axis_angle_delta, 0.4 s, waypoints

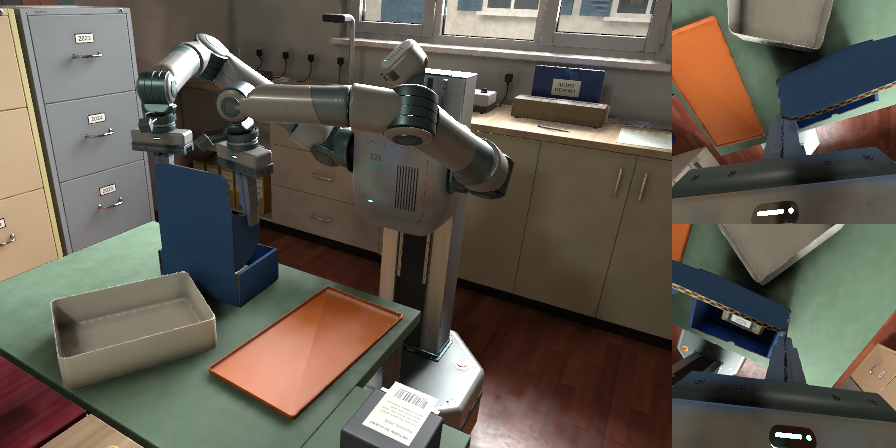R 595 -366 942, 1 0 -100, 36 -93 0, 2. L 572 -125 942, -9 2 -100, -17 -98 0, 2. Base. Camera 1377 597 1401, -78 -49 -40, -54 84 3

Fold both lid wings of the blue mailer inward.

right position: -1.9 1.2 -0.8; rotation: 0.11 -0.44 -0.89 17.7; gripper: 0.0
left position: -1.6 -1.6 -0.8; rotation: 0.00 -0.46 0.89 17.7; gripper: 0.0
base: -0.1 0.0 0.0
